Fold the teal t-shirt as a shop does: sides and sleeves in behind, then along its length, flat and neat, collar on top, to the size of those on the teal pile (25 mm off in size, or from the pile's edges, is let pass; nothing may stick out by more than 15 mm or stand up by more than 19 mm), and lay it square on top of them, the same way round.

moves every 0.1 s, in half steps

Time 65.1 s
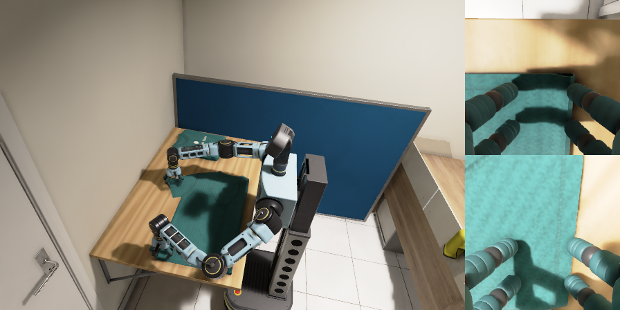C538 R434806562498600499409498459041t519472631i519528631m481528631r481472631e511742573 L441806443500600500402500518040t518528631i519472632m481472631r481528631e505756401

hold
R508502503 L504504500
R512506505 L508508501
R512510505 L508510501
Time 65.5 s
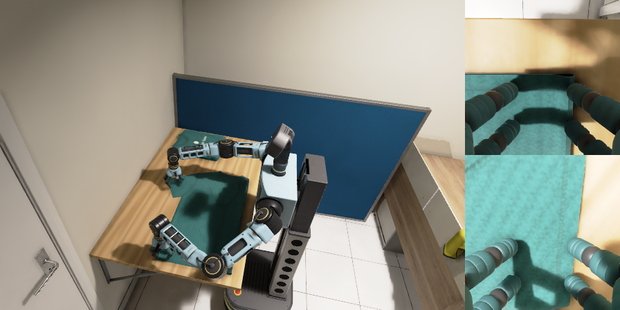C538 R435807562498600499409498459041t519472631i519528631m481528631r481472631e511742574 L441807443500600500402500518040t518528631i519472632m481472631r481528631e505756400

R508512501 L506510501
R504512500 L504510500
R502508500 L502510500
R504504500
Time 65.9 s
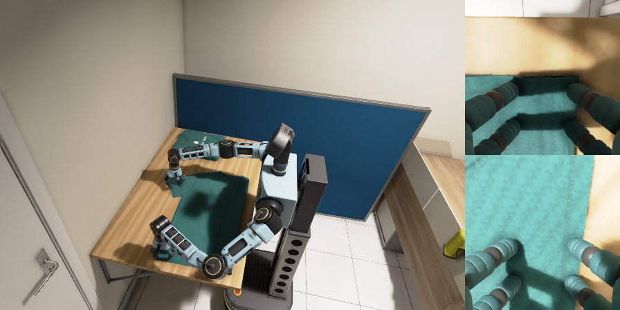C538 R435809562499600499409498459041t519472631i519528631m481528631r481472631e512743574 L442808443500600500402500518040t518528631i519472631m481472631r481528631e505757400

hold
hold
hold
R506502501t500505500i500495500m500495500r500504500 L506504499t500495500i500505500m500505500r500495500
R510502503 L510504499
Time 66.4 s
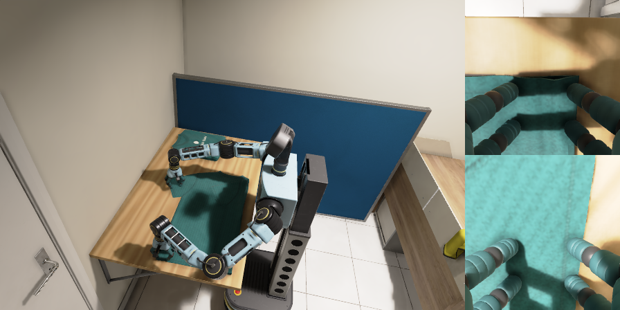C538 R436809562499600499409498459039t519473631i519528631m481527631r481473631e512743574 L442809443500600500402500518038t518527631i519472631m481473631r481528631e505757400

R512502505t500505500i500495500m500495500r500504500 L512504497t500495500i500505500r500495500
R510502505t500505500i500495500m500495500r500504500 L510504499t500495500i500505500m500505500r500495500
R510502503t500505500i500495500m500495500r500504500 L510504499t500495500i500505500m500505500r500495500
R510502503t500504500i500495500m500495500r500504500 L510504499t500495500i500504500m500504500r500495500
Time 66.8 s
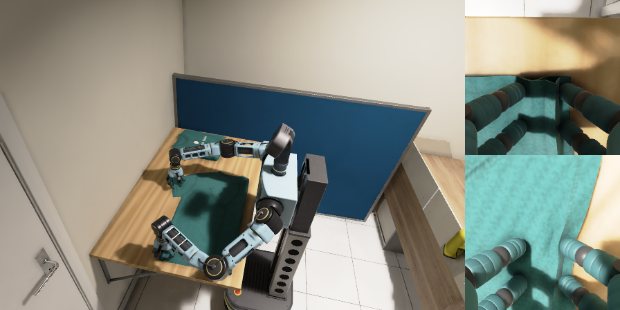C538 R437809563498600499409498459026t519479631i519522631m481522631r481478631e513744577 L443809443500600500402500518026t518520631i519478631m481479631r481522631e506757399

R510502505t500505500i500495500m500495500r500504501 L510504499t500495500i500504500m500504500r500495500
R510502503t500504500i500495500m500495500r500504501 L508504499t500495500i500504500m500504500r500495500
R510502503t500504500i500495500m500495500r500504500 L510504499t500495500i500504501m500504501r500495500
R510504503t500505500i500495500m500495500r500505500 L510504499t500495500i500504501m500504501r500495500
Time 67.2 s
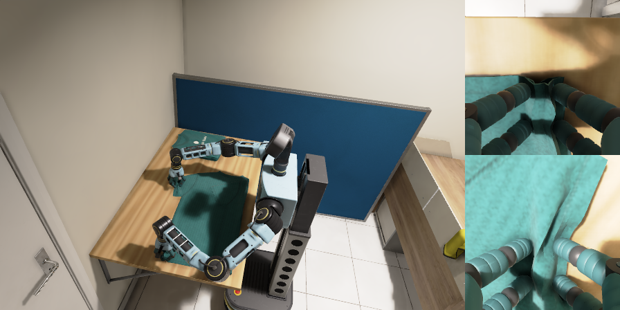C538 R438808563498600499409498459016t519484631i519516631m481516631r481484631e514744579 L445809443500600500402500518015t518514631i519483631m481483631r481517631e507757398

R510504505i500495500m500495500r500505500 L510504499t500495500i500504500m500504500r500495500
R510504503t500504500i500495500m500495500r500504500 L508504499t500495500i500504500m500505500r500495500
R508504503t500505500i500495500m500495500r500504500 L508504499t500495500i500504500m500505500r500494500
R508504503i500495500m500495500r500504500 Lt500494500i500504501r500494500
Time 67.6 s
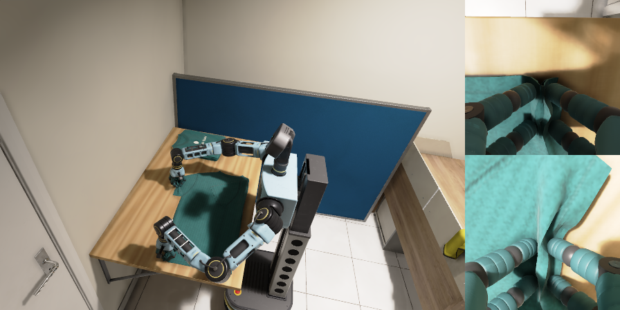C538 R439809564498600499409498459006t519489631i519511631m481511631r481488631e515745581 L446808443500600500402500518005t518509631i519488631m481488631r481512632e508757397

Rt500505500i500495500m500495500r500504500 L506506499t500494499i500504500m500505500r500494499
Rt500505500i500494500m500495500r500504500 Lt500493499i500505500m500505500r500493499
Rt500505500i500494500m500494500r500505500 L504506500t500498499i500506500m500505500r500493499
Rt500502499i500498499m500493499r500505500 Li500501500m500506500r500492499
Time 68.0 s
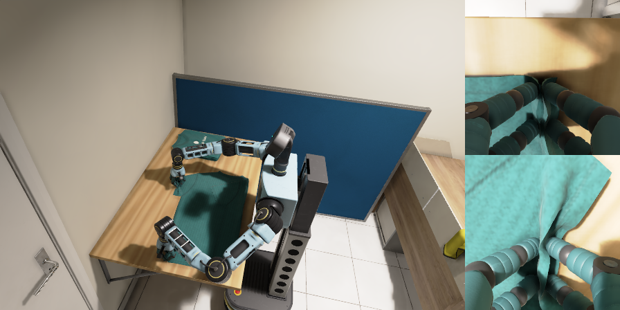C538 R440808564498600499409498459001t519492632i519510633m481508632r481491632e515745581 L446808443499600500402499518003t518508633i519489632m481490632r481510633e508757397

Rt500501499m500497499r500507499 Lt500491496i500510496m500510496r500488495
Rt500503499i500495498m500496498r500504499 Lt500478489i500527485m500527484r500472483
Rt500514494i500478490m500479489r500520490 Lt500470480i500539470m500539469r500459468
R502506500t500524486i500464476m500464475r500534476 Lt500468477i500542465m500542464r500457463
Rt500531478i500455463m500455462r500543463 Lm500541465
Rr500542464 Li500542466
R504502500i500456463m500456462
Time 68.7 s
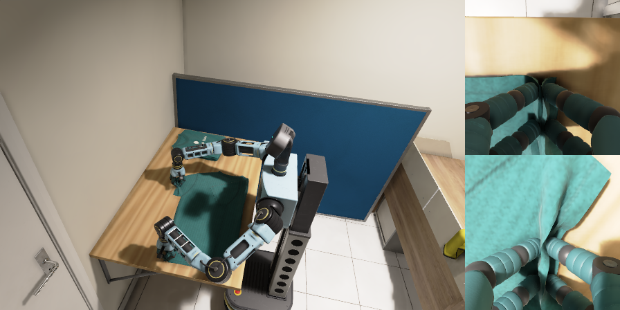C538 R440808564498600499409498459000t519494631i519509632m481508632r481492632e515745581 L446808443500600500402500518000t518507632i519490631m481492632r481509632e508757397

R506494501502500500500 L502504500
R508484499504502500500 L504500500
R512472497506502502500 L504498498
R514464497508502503500 L506494499
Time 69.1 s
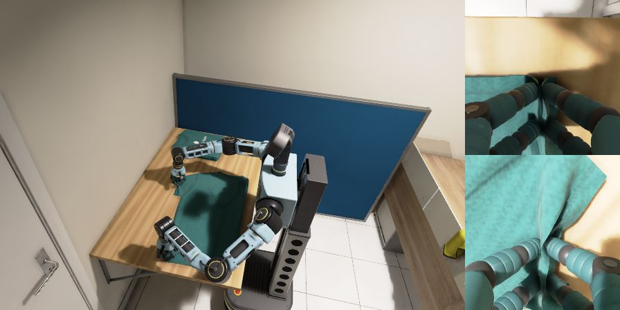C538 R441806564497600502409498459000t519494631i519509632m481508632r481492632e516744583 L446808443500600500402500518000t518507632i519490631m481492632r481509632e508757397

R516460497510502505500e508480523 L508490499500500502500
R518460498510504505500 L508488499
R522458496509504507500 L508488499
R524456496507506507500 L508488499500500504500
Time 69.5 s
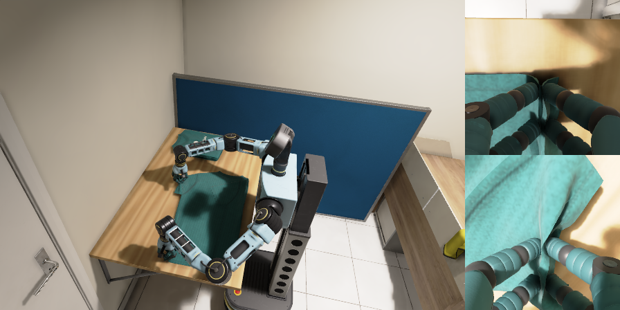C538 R443799563494599508408497461000t519494631i519509632m481508632r481492632e518741588 L447806442499600500402499518000t518507632i519490631m481492632r481509632e509757395

R527454494509506507500 L508486499
R529454492509508507500 L510486499502500504500
R533454493509510507500 L510486499502500504500
R537454493509512509500 L512486499501500506500
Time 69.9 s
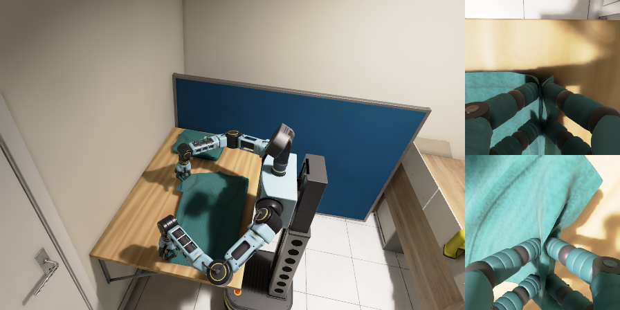C538 R448791562489598514406495466000t519494631i519509632m481508632r481492632e520738593 L449804442496600501402496518000t518507632i519490631m481492632r481509632e510756394

R541454493507514509500 L512486499501500508500
R543454494507514509500 L514486497501500508500
R545456492507514509500 L514488497501500508500
R549458490509516509500t500530479 L516488497501500508500
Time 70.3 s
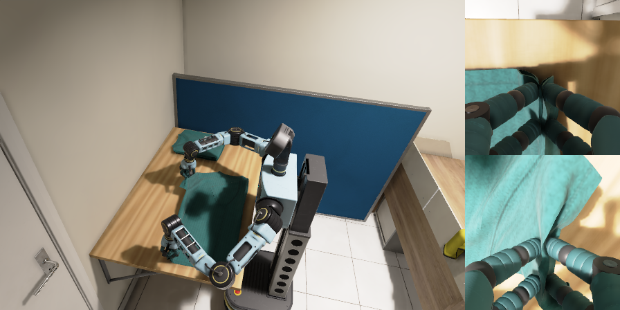C538 R455783561485597519404490473000t518494631i519509632m481508632r481492632e523736597 L451802442492600501402491518000t518507632i519490631m481492632r481509632e512755391

R551462488509518509500 L516488497501500508500
R555464489507520509500e515484517 L518488498503500510500
R557468489505520508500 L518490498503500510500
R561470489505520508500 L518490498503500510500
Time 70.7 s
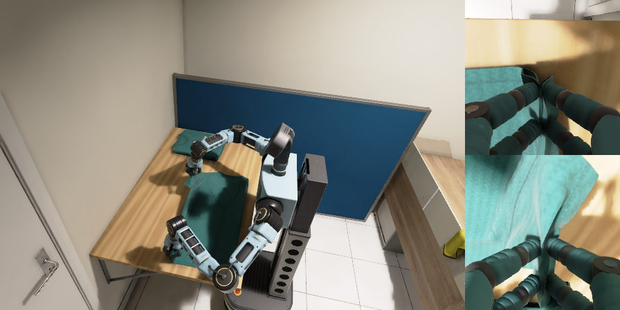C538 R464777559482595525402486483000t518494631i519509632m481508632r481492632e526734600 L453800441486599503403485518000t518507632i519490631m481492631r481509632e515753387

R561476489505520508500 L518492496501500510500
R563480487503522510500e513488513 L518494496501500512500
R563484487503522510500e515478517 L520494496503500512500
R561488489501522508500e513472515 L518496498503500512500
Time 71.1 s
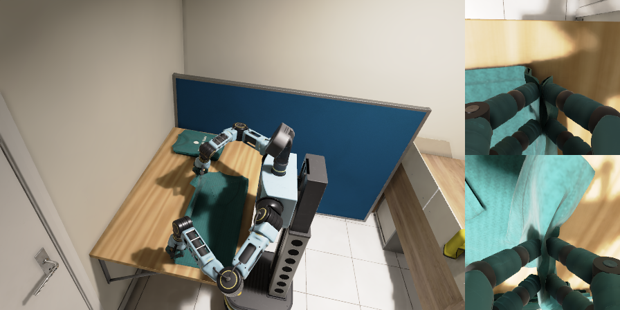C538 R475774557479593530402479495000t518494631i519509632m481508632r481492632e529732603 L456799441479598504404478518000t518507632i519490631m481492631r481509632e519751383

R543494494502516504500e507478509 L514496499
Re502490502
hold
R502502500
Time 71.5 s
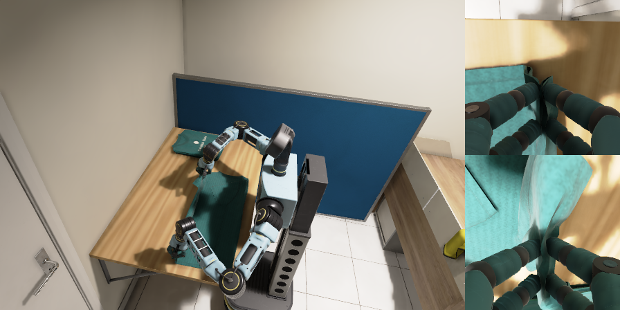C538 R478773557479593532402478500000t518494631i519509632m481508632r481492632e530729604 L457799441476597504404476517000t518507632i519490631m481492631r481509632e521751381

hold
hold
hold
hold
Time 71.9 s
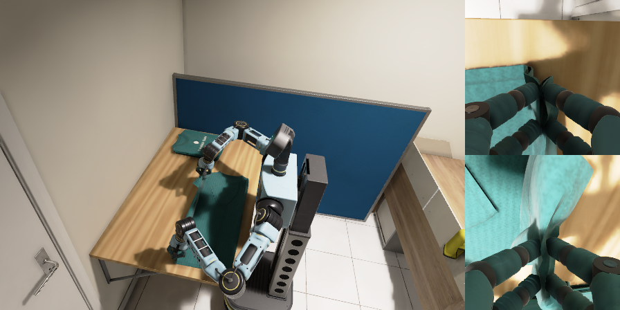C538 R478773557479593532402478500000t518494631i519509632m481508632r481492632e530729604 L457799441477597504404476517000t518507632i519490631m481492631r481509632e521750381

hold
hold
R502500498
hold
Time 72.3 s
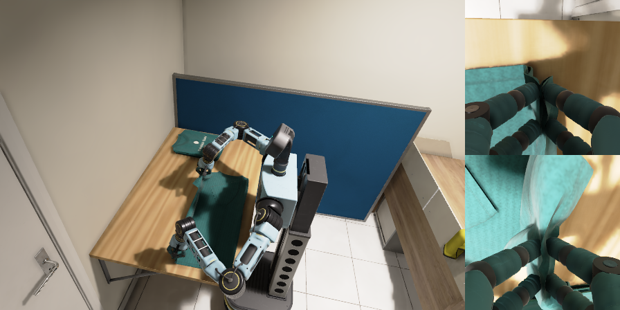C538 R478773557479593532402478500000t518494631i519509632m481508632r481492632e530729604 L457799441477597504404476517000t518507632i519490631m481492631r481509632e521750381

Re500496500 L502500500e502500502
Le502494502
Re502488500 Le502488502
Re502486500 Le502484502
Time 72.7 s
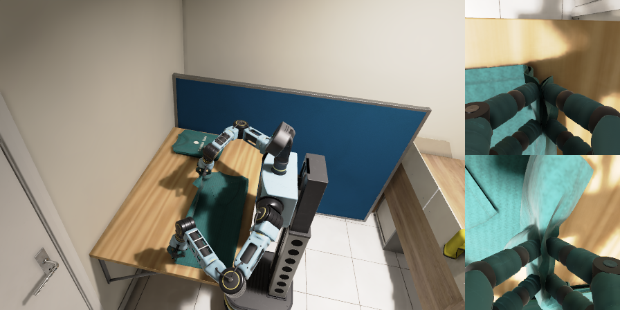C538 R478773556479593532402478500000t518494631i519509632m481508632r481492632e530728604 L457799441477597505404476517000t518507632i519490631m481492631r481509632e521749382

R502500502e502482500 L502500498e502480502
Re502478500 Le504476504
Re502476500 Le504472504
Re502472500 Le503468506
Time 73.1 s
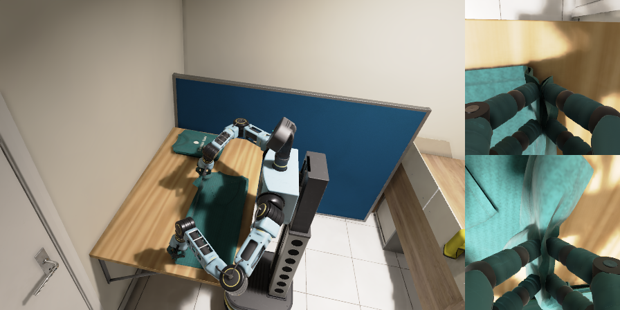C538 R478773557480593532402478500000t518494631i519509632m481508632r481492632e530725604 L457799440477597504404476517000t518507632i519490631m481492631r481509632e522745382

R502502500e502470498 Le503466506
Re502468498 Le503466506
Re500468498 Le501466508
Re502470498 Le501466508
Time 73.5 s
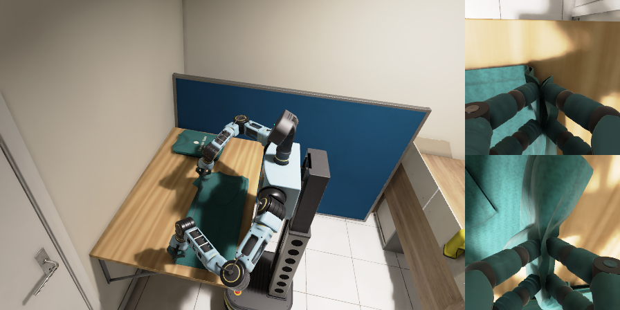C538 R478774557480593532402479500000t518494631i519509632m481508632r481492632e530719604 L457799441477597504404476517000t518507632i519490631m481492631r481509632e523739383

Re502470498 Le501466508
Re500470496 Le501468510
R504498500e500470496 Le501468510
Re500468496 Le501468510
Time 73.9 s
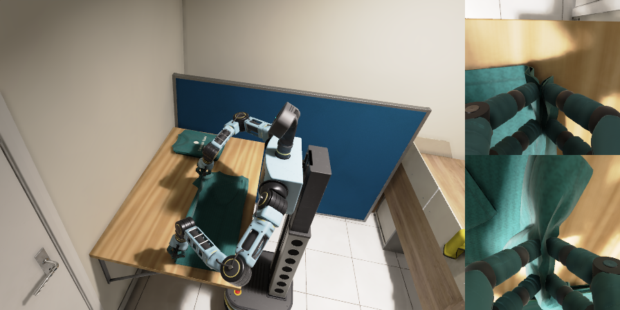C538 R478774557480593532402478500000t518494631i519509632m481508632r481492632e530714603 L457799441477597504404476517000t518507632i519490631m481492631r481509632e523734384

Re500468496 Le501468512
Re501468494 Le501468512
R502498500e501470494 Le501470512
Re501474494 Le501474512
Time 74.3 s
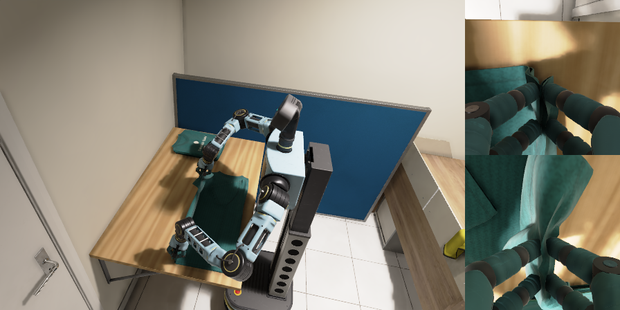C538 R478774557480593532402478500000t518494631i519509632m481508632r481492632e530709602 L457799441477597505404476517000t518507632i519490631m481492631r481509632e523728386

Re500478496 Le501480510
Re500482496 L502496500e499484508
R502496500 Le499488506
hold
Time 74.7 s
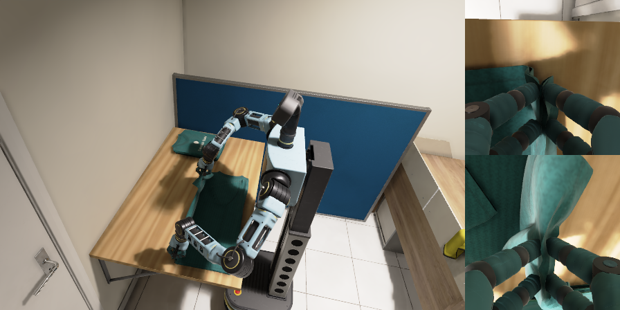C538 R478773557479593532402478500000t518494631i519509632m481508632r481492632e530705602 L457799441477597505404476517000t518507632i519490631m481492631r481509632e524725387

hold
hold
hold
R524498496500506504500 L508498499499500506500
R545500492499514508500 L514498497501500510500
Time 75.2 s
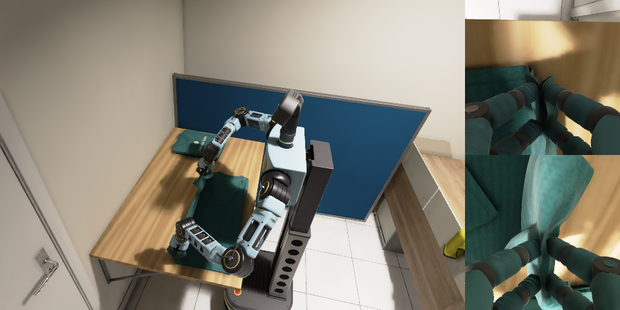C538 R480773556479592532403477502000t518494631i519509632m481508632r481492632e530705602 L457799440475597504405475518000t518507632i519490631m481492631r481509632e524724387

R561504489499520510500 L520498498503500512500
R565508489499522512500 L520498496503500512500
R563514489497522512500 L520500496503500512500
R561520489497522512500 L518502498501500512500
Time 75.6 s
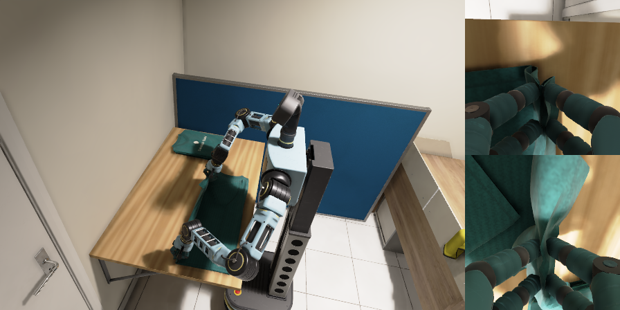C538 R490775554477591534405471514000t518494631i519509632m481508632r481492632e534708604 L460799440468595506407468517000t518507632i519490631m481493631r481509632e527723384

R559524489495520510500 L518504498501500510500
R559526489495520510500e514518501 L518504498501500510500
R557530491495518510500 L518506498503500510500
R553532490493518511500 L516506497503500510500
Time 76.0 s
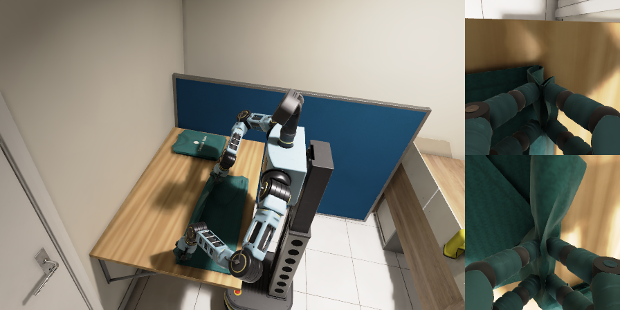C538 R500780553475591534410466525000t518494631i519509632m481508632r481492632e537711604 L463800440463592507409462517000t518507632i519490631m481493631r481509632e530721382

R549536492493516511500 L516508497501500510500
R547538492493516511500 L514506497501500508500
R543540494493514509500 L514508499501500508500
R539540493491512509500 L512508499501500506500
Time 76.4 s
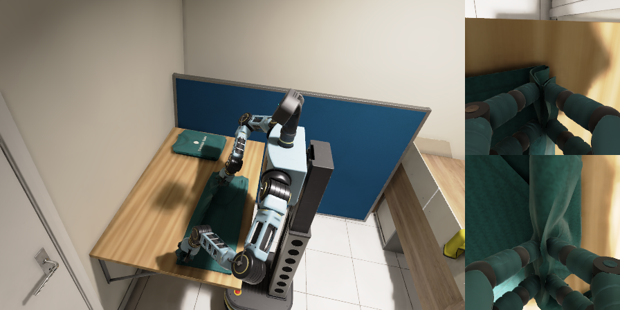C538 R507787551472590532415461535000t518494631i519509632m481508632r481492632e540716605 L465802439458590508411457516000t518507632i519491631m481493631r481509632e533721381

R537542493491510509500 L512508499501500506500
R533542495491510511500 L510508499
R530542497491508509500 L510508499502498504500
R526540496491508509500e514514499 L508508499500498504500
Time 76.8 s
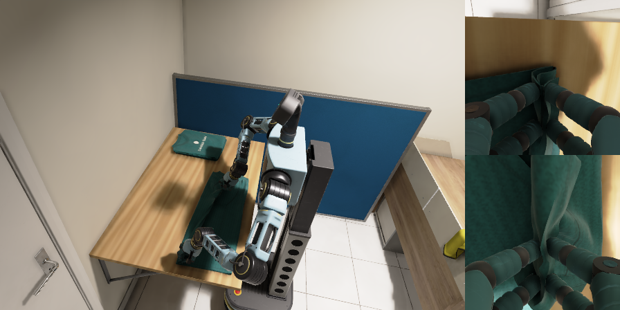C538 R512794550469590529419458542000t517494631i519509632m481508632r481492632e544720605 L467803439456589508412455516000t518507632i519491631m481493631r481509632e534721380

R522538496491506507500 L506508499500500504500
R520538498491504507500 L506508499500500504500
R518534498491504507500 L506508499
R518532498491502507500 L506506501
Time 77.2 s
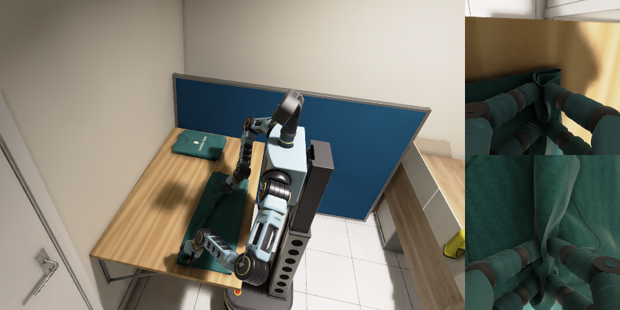C538 R516801549465590526422457546000t517494631i519509632m481508632r481492632e546722605 L467805439454588508413453516000t518507632i519491631m481493631r481509633e535722380

R514530499494502505500 L506506501
R512528501494502503500
R508518501 L504504500
R504508500498500502500
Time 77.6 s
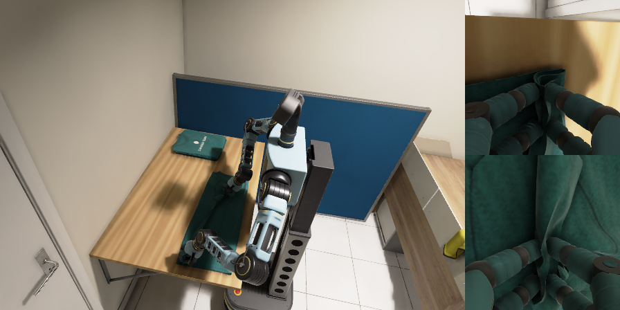C538 R517805549464590523424457548000t517494631i519509632m481508632r481492632e548723605 L468806439454588508413453516000t518507632i519491631m481493631r481509633e535722381

hold
R502500500
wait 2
R502500500496500498500t501526482i500459468m500459467r500539469 L502498500500500496500t500472481i500538471m500536471r500460468
R502500500495500494500t501511492i500477485m500477485r500521486 L502498500499500492500t500487491i500521487m500519487r500477485
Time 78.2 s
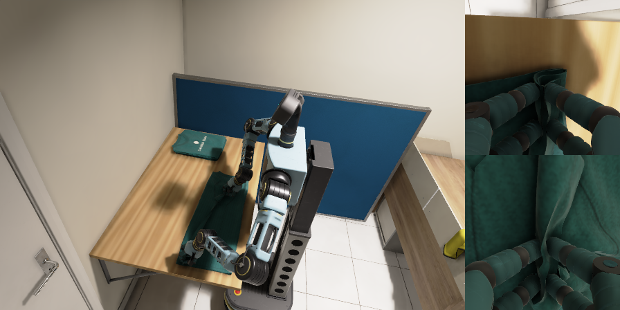C538 R517805549464590523424457548000t517494631i519509632m481508632r481492632e549723605 L468806439454589508413454516000t518507632i519491631m481493631r481509632e535722381

R502498500493500489500t501492499i500502497m500503497r500497497 L502498498497500486500t500507498i500498498m500496498r500502496
R502498500491500485500t501485500i500512499m500513499r500487499 L502498500495500484500t500513499i500488500m500486500r500512498
R502498498487500483500t501484502i500515500m500515500r500486500 L504496500496500480500t500514500i500486501m500485501r500513499
R502496498486500481500t501490501i500512501r500488501 L504496500496500478500m500487502r500511501
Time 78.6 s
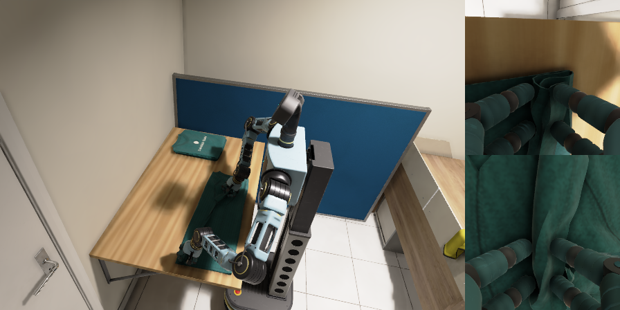C538 R517805549471594518420466550020t518481631i519517631m481517631r481483631e549721606 L468806439463593506409462516020t518519630i519483631m481483630r481517630e533722382

R504496498486500479500t500497500i500505500m500505500r500495500 L504496500496500476500t500503501i500495501m500495501r500504501
R504496500488500479500t500501500m500501500r500499500 L504496500496500476500i500499500m500499500
R504498500488500481500i500499500e493480507 L504496500496500478500t500497500i500506499m500506499r500495499
R502498500489500483500 L504498498496500478500t500492497i500514496m500514496r500487496
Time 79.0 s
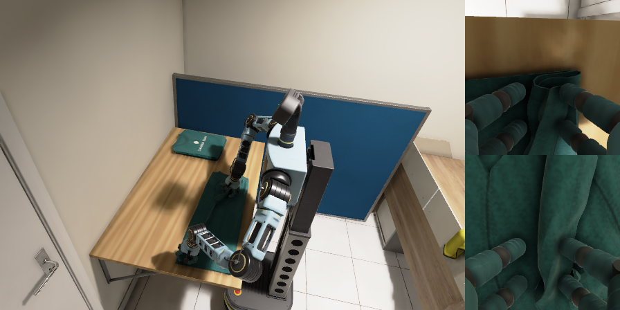C538 R518804549483598511417479552027t519479631i519522631m481522631r481478631e549718608 L469805438476597504404476517026t518521631i519479631m481479631r481521631e530723383

R504498500489500485500 L502498500496500482500t500490497i500517495m500517495r500484495
R502498498491500487500 L502498500497500486500t500494498i500509497m500509497r500491497
L502496500499500492500t500499500i500502500m500502500r500498500
Lt500501501i500498502m500498502r500502502
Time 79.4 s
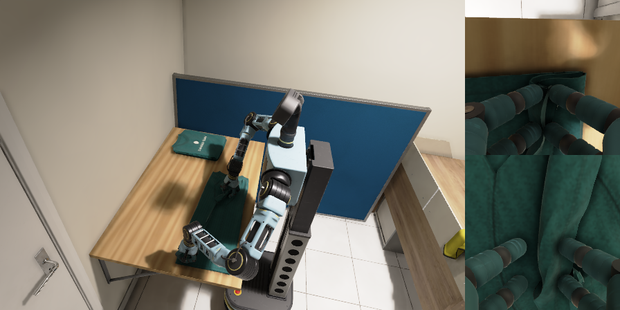C538 R518804548490599506416489553026t519479631i519521631m481522631r481478631e549716609 L469805438486599503403485517005t518513629i519492627m481491628r481509627e527724385

L502498500500500498500i500496502m500497502r500503502
Lt500501502m500497502r500503502
Lt500501501i500497501
Li500498501m500498501r500502501
hold
R502500500500500498500 Li500499501
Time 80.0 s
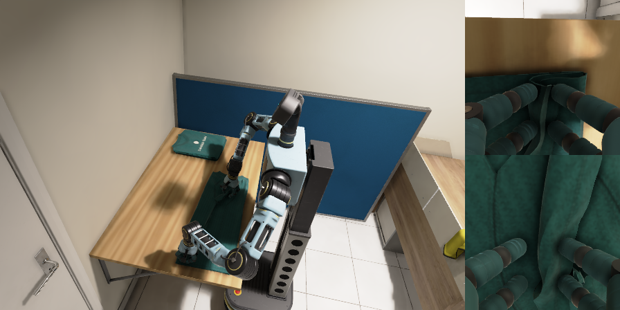C538 R518804548491599505416489553026t519479631i519521631m481522631r481478631e549716609 L469805438487599503402486517011t518515630i519488630m481488630r481513630e527724386

R502500500498500496500 L502500500498500498500
R502500500497500494500 L502500500499500494500
R502500500495500494500 L504500500499500492500
R504502500495500492500 L506498501499500490500
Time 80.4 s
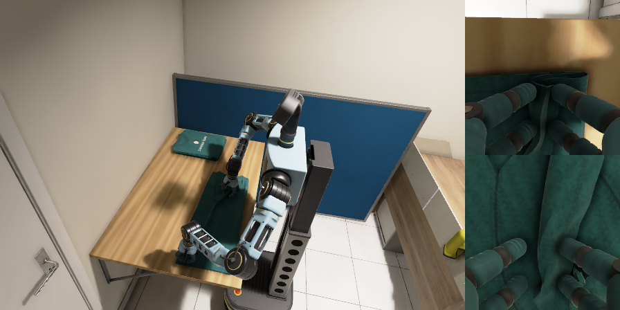C538 R519805548494600504416493553026t519479631i519521631m481522631r481478631e548716609 L469805438489599502402489518012t518515630i519487630m481487630r481513630e526724386

R506502499493500489500 L508500499497500490500m500499500r500501500
R508502497493500489500 L510500499497500488500
R510502497491500487500 L512500497497500486500
R512502495491500487500 L516498497497500486500
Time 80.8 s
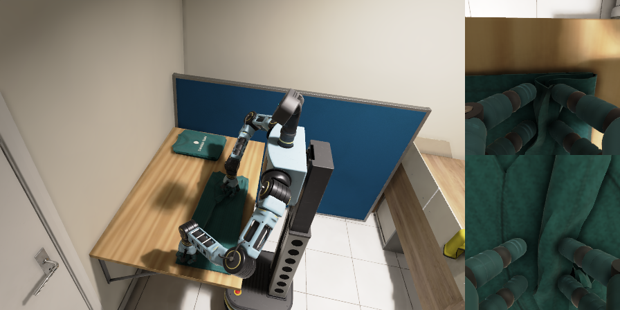C538 R520805548500600500415500553026t519479631i519521631m481522631r481478631e549715610 L471806438496600501402496518012t518515630i519487630m481487630r481514630e525725387

R516502495493500489500 L518498496497500486500
R521502492495500492500 L520498498497500486500i500499500
R527502490497500494500m500499500 L524500496497500488500
R533502487496500496500 L529500494499500490500
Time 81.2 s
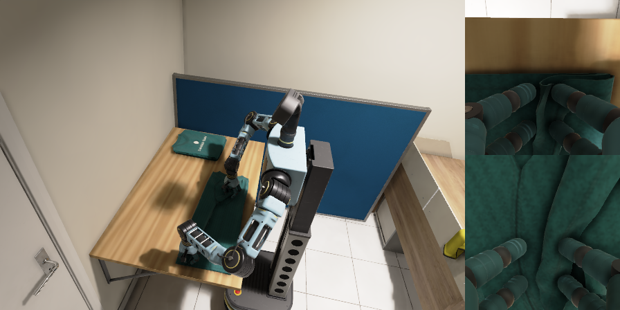C538 R523805546506600496416507553026t519479631i519521631m481522631r481478631e549715610 L474806438505600499402505518012t518515630i519487630m481487630r481514630e524725388

R538502483498500496500 L533500493499500494500
R542502481498500498500 L537498493499500494500
R542502481498500498500 L539498493
R542500481498500498500 L539498495500500496500
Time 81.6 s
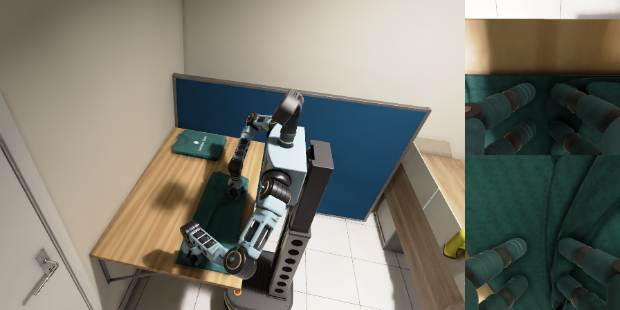C538 R529806543508600495416509553026t519479631i519521631m481521631r481478631e550717610 L480806436508600498402508518013t518515630i519486630m481487630r481514630e526724386

R535500485 L535500495500500496500t500504501i500495501m500495501r500504501
R529500486498500498500 L528500496t500506501i500493501m500492501r500507501
hold
R508500497 Li500496500m500496500
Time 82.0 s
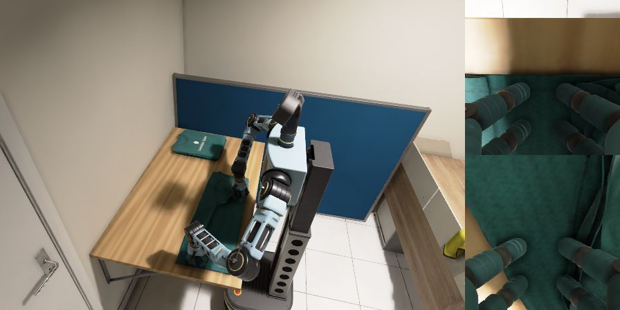C538 R534806541509599494416510553026t519479631i519521631m481521631r481478631e552718609 L485806436510599499402510518023t518520631i519481631m481481631r481519631e528723384

hold
hold
hold
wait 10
R500490502502502502500t500505500i500496500m500495500r500504500 L498492500500500502500t500494500i500505500m500505500r500495500
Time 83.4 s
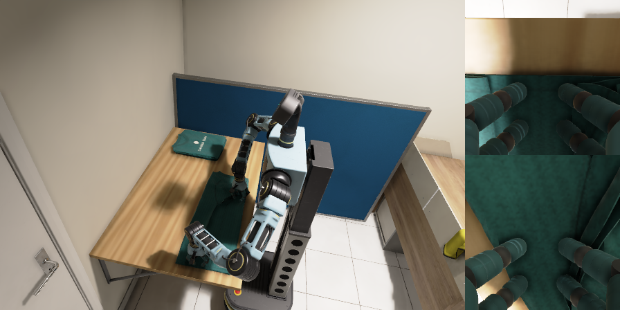C538 R534806541509599494416511553026t519479631i519521631m481521631r481479631e552718610 L485806436510599499402510518025t518521631i519479631m481479631r481521631e528723384

R496480502 L494484501500500504500
R492468501504504504500t500505500i500496500m500495500r500504500 L490476501499500506500t500494500i500505500m500505500r500495500
R488464503504504504500t500505500i500496500m500495500r500504500 L486472503501500506500t500494500i500505500m500505500r500495500
R482468504503506506500t500505500i500496500m500495500r500504500e492484503 L482478504501500506500t500495500i500505500m500505500r500495500
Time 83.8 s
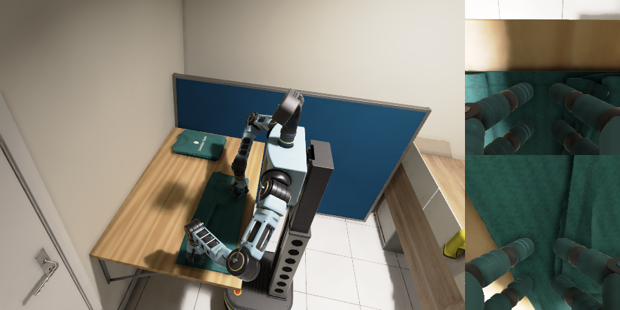C538 R533801542506600496417508555014t519486631i519516631m481514631r481483631e552716610 L483802436507600499402507518011t518512631i519485631m481485631r481515631e528722383

R475478506503508506500t500505500i500496500m500495500r500504500 L475486506501500506500i500505500m500505500r500495500
R465488507503510506500i500496500r500504500 L467492507501500506500t500496499i500505499m500504499r500495499
R457494510504512504500i500496500r500504500 L459496509501500506500t500492496i500512495m500511495r500488495
R447498514504514504500t500504498i500494498m500493497r500506498 L453498512t501500500i500501500m500501500r500499500
